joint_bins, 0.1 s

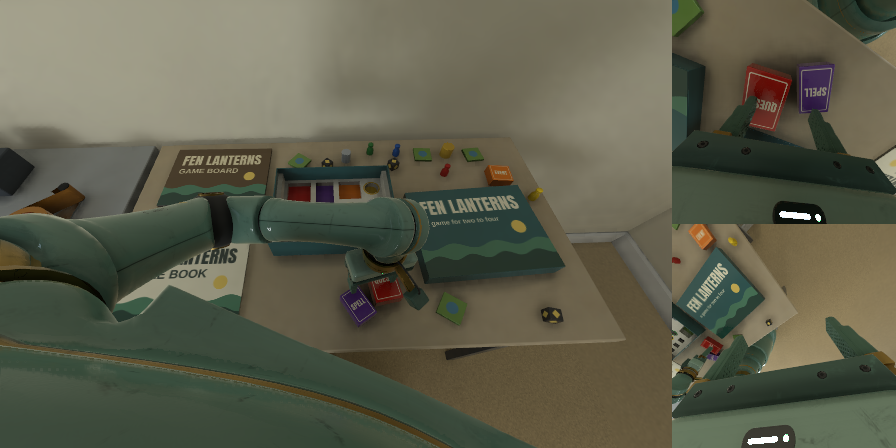R joints 113 -9 81 65 29 136 71, 532 -439 392, 0 0 -100, 0 -100 0, 110. L joints 49 16 -73 113 99 -137 -7, 326 24 54, -1 1 -100, -61 79 1, 73. Torso joints 341. Base. Camera 129 25 563, 49 20 -85, 37 -93 0

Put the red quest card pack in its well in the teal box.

128 128 128 128 128 128 128 255 127 123 131 121 128 126 120 169 128 128 128 128
